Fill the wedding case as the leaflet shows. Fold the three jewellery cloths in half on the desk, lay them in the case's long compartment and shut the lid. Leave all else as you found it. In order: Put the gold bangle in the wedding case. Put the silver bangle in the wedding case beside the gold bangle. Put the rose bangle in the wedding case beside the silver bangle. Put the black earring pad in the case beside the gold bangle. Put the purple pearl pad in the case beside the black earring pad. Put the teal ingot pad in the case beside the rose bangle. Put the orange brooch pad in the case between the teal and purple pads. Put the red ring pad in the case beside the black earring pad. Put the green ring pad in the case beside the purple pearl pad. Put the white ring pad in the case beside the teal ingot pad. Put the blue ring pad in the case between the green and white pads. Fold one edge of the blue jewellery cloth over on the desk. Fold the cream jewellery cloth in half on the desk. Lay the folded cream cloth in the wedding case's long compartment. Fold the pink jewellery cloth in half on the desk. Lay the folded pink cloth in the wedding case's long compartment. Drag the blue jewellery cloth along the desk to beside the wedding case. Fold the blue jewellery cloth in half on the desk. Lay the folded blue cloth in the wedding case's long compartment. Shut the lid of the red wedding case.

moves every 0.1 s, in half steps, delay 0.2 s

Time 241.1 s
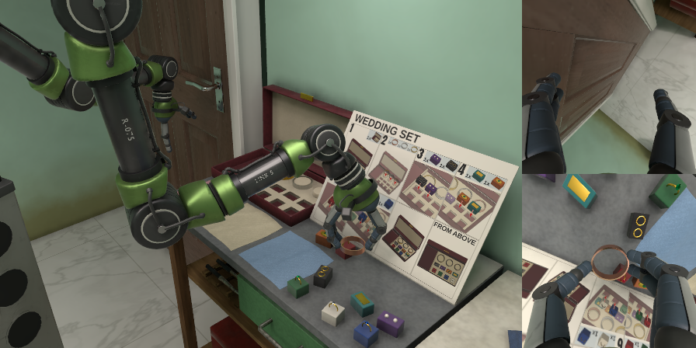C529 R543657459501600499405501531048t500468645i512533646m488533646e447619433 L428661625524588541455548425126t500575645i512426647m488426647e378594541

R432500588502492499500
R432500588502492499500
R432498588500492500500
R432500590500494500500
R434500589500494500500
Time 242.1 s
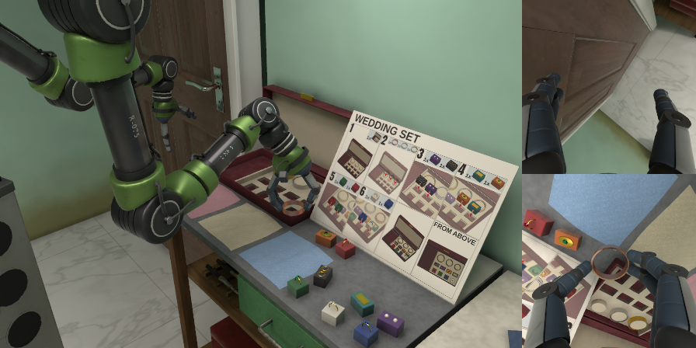C529 R514658500503600499402504521048t500468645i512533646m488533646e444619436 L428661625524588541455548425126t500575645i512426647m488426647e378594541

R521508590499492498500
R542512590499492498500
R554512589501490496500
R562510581501490496500
R566508570501492496500
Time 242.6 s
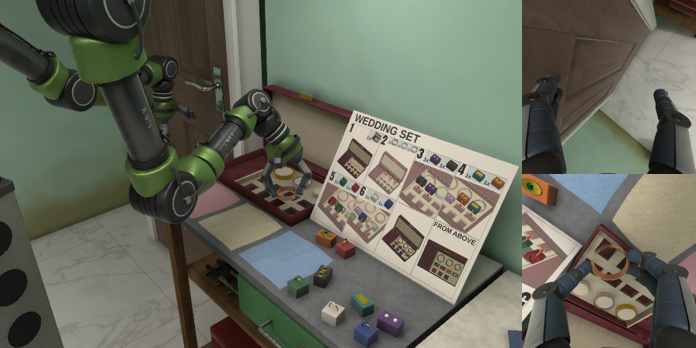C529 R513660520505600498401505515048t500468645i512533646m488533646e451617449 L428661625524588541455548425126t500575645i512426647m488426647e378594541

R567508553
R567508536
R562508525
R554508517
R539512508
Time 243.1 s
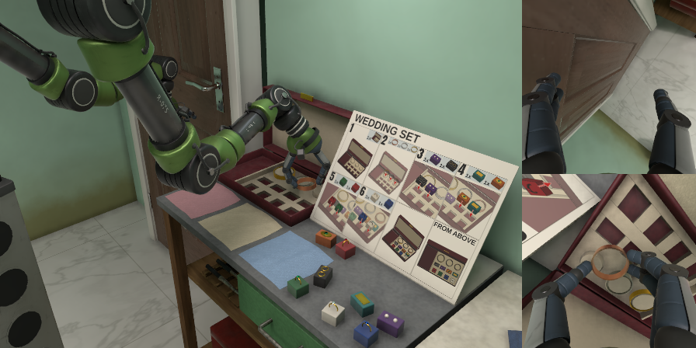C529 R528662535507600498401507511048t500468645i512533646m488533646e461610464 L428661625525588541455548425126t500575645i512426647m488426647e378594541

R523516502
R512516499
R506512498
hold
hold
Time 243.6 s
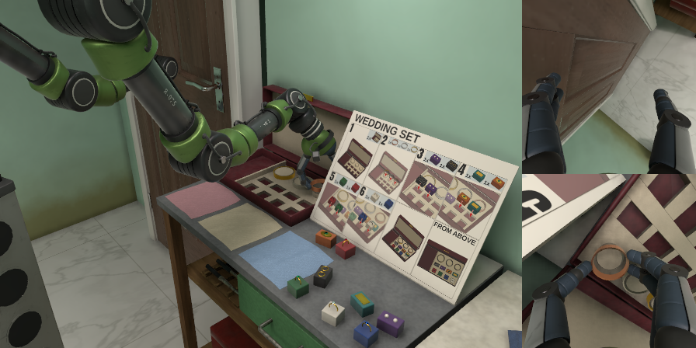C529 R536666537507600499401507510048t500468645i512533646m488533646e466607468 L428661625524588541455548425126t500575645i512426647m488426647e378594541

hold
R498500499
R498502499
R498508499
R499510498
R499512498
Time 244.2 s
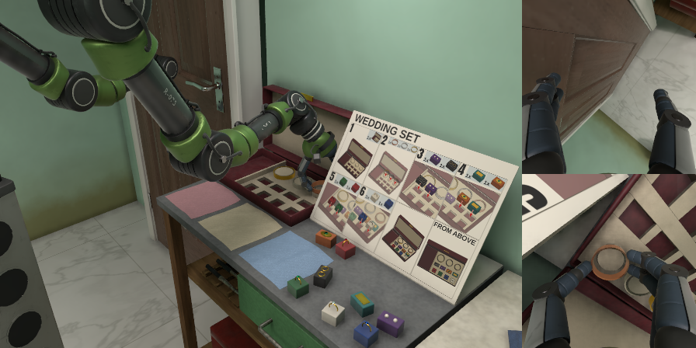C529 R537667537507600499401507511048t500468645i512533646m488533646e466607468 L428661625525588541455548425126t500575645i512426647m488426647e378594541

R499510498
R498510499
R498508499
hold
R499502498
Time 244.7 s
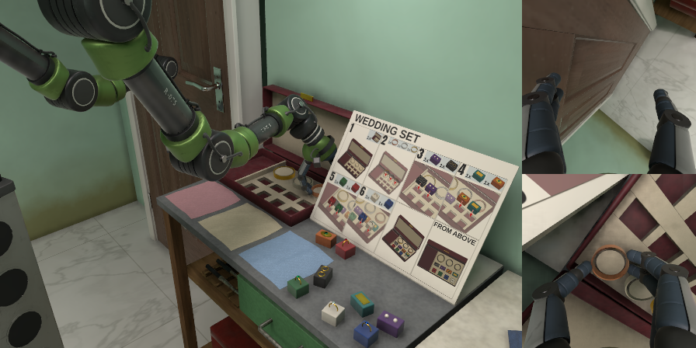C529 R537670537507600499401507510048t500468645i512533646m488533646e466607468 L428661625524588541455548425126t500575645i512426647m488426647e378594541

hold
hold
hold
Rt500506499i500494499m500494499
Rt500501500i500499500m500499500
Rt500499500i500501500m500501500
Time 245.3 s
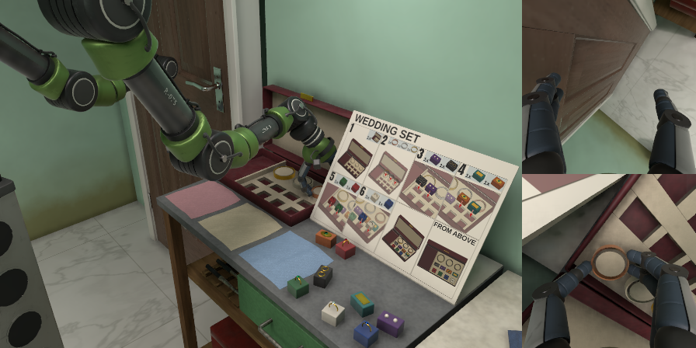C529 R537671537507600499401507511048t500468645i512533646m488533646e466607468 L428661625525588541455548425126t500575645i512426647m488426647e378594541

Rt500498500i500503500m500503500
Rt500498500i500503500m500503500
hold
Rt500498500m500501500
hold
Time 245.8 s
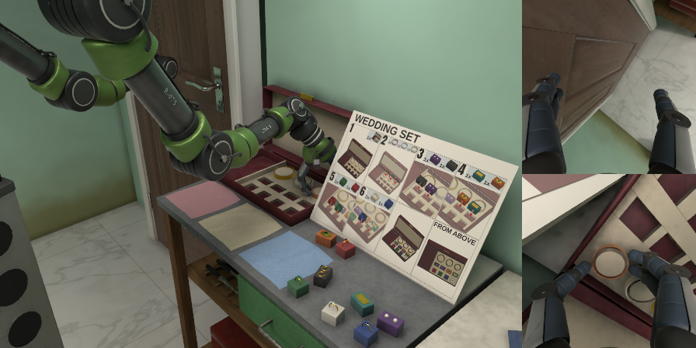C529 R537671537507600499401507510055t500464645i512536646m488536646e466607468 L428661625525588541455548425126t500575645i512426647m488426647e378594541

Rt500498500
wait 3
R498494499
R498490499 L497498497
R496480499 L496500493
R491472498 L494500491
R485466498 L493500487
R477464491 L491500488
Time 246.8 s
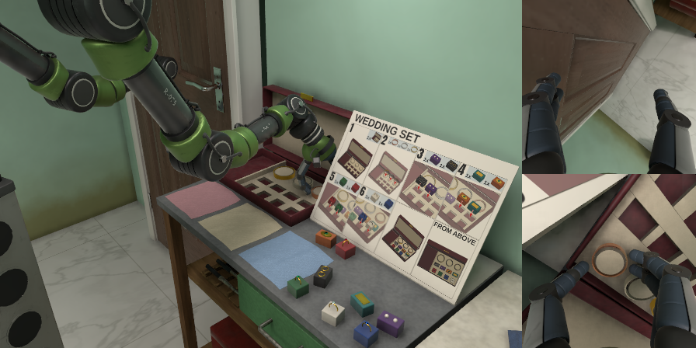C529 R536669537507600499401507510057t500462645i512536646m488536646e466607468 L427661624524588541455548425126t500575645i512426647m488426647e377595541

R462468483501502502500 L490502484
R447474472501504502500 L490502484
R439480464501504504500 L489502480
R437482455501506504500 L488504478
R444486444501506504500 L486504477
